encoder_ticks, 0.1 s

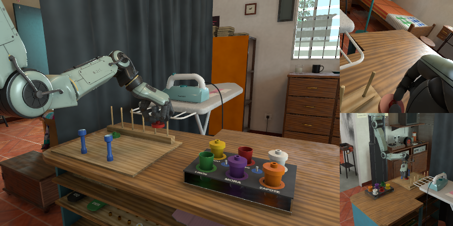R joints -41 14 91 -34 -83 73, 581 290 110, 12 14 -98, 85 -53 3, 3, tips 23 39 129, 25 67 131, 8 54 76, -14 51 68. Torso joints 710. Base. Camera 251 -484 349, 42 87 -23, 90 -44 -1
1587,2205,3083,1665,1101,2880,3,23,39,129,25,67,131,8,54,76,-14,51,68,710,0,0,2048

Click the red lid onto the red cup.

1680,2183,3132,1714,1139,2757,0,23,44,127,25,63,129,8,54,76,-14,52,68,710,0,0,2048
